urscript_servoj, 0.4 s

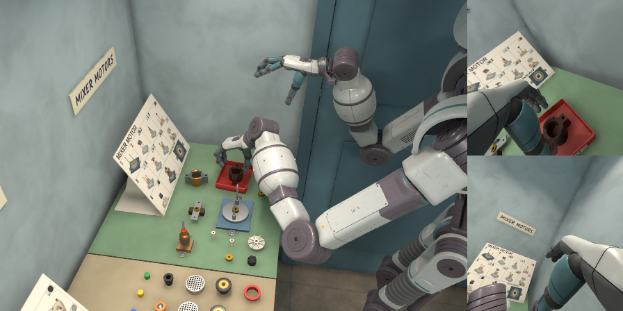R joints 39 5 -23 135 0 -89 24, 627 -8 423, 54 21 -81, 82 9 57, 119, tips 21 -14 152, 30 130 154, 6 130 154. L joints 46 24 -45 98 12 -84 52, 732 76 79, 1 1 -100, -99 -13 -1, 75, tips 21 -10 153, 34 -105 155, 9 -106 155. Torso joints 555. Base. Camera 86 1158 1156, 40 -66 -63, -85 -52 1
servoj([0.6798, 0.0953, -0.3990, 2.3537, 0.0073, -1.5479, 0.4120]) # right
rq_move(0) # right
set_thumb([0.021, -0.014, 0.152]) # right
set_index([0.030, 0.130, 0.154]) # right
set_middle([0.006, 0.130, 0.154]) # right
servoj([0.8047, 0.4120, -0.7916, 1.7083, 0.2144, -1.4581, 0.9004]) # left
rq_move(95) # left
set_thumb([0.021, -0.010, 0.153]) # left
set_index([0.034, -0.105, 0.155]) # left
set_middle([0.009, -0.106, 0.155]) # left
set_torso([0.555])
set_base([0.000, 0.000, 0.0000])

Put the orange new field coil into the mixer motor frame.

set_middle([0.006, 0.130, 0.155]) # right
servoj([0.8549, 0.4849, -0.7848, 1.6488, 0.4431, -1.2734, 0.6023]) # left
rq_move(93) # left
set_index([0.034, -0.106, 0.155]) # left
set_base([0.000, 0.000, 0.0001])
